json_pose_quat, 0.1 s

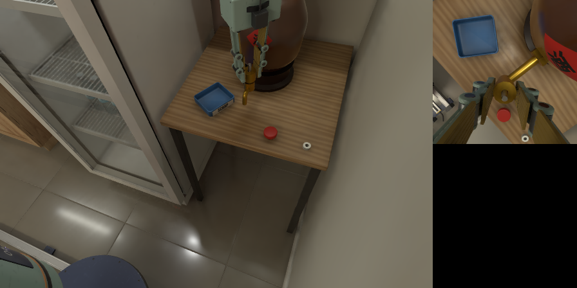R 793 -384 178, 1 1 -100, 68 -73 0, 36. Base. Camera 207 -575 720, 49 28 -83, 37 -92 -9
{"arm": {"position": [0.793, -0.384, 0.178], "rotation": [0.001, -0.930, -0.368, -0.005], "gripper": 0.036}, "base": [0.000, 0.000, 0.000]}

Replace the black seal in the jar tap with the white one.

{"arm": {"position": [0.792, -0.384, 0.178], "rotation": [0.001, -0.850, -0.527, 0.000], "gripper": 0.027}}
